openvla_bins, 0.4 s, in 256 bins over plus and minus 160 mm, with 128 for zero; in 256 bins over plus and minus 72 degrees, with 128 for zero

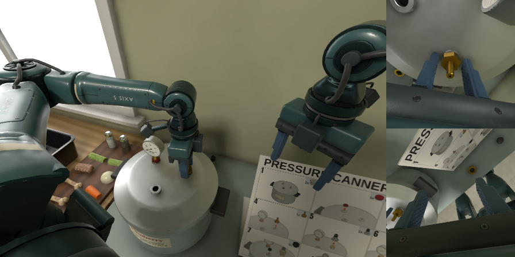R 196 74 337, 0 79 62, 60 49 -63, 75. L -17 107 487, 4 80 60, 22 -59 78, 37. Base. Head 35 38. Camera 1422, 0 -79 -61

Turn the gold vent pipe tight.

128 128 128 128 128 128 174 128 128 128 126 61 79 85 128 128 128 128 128
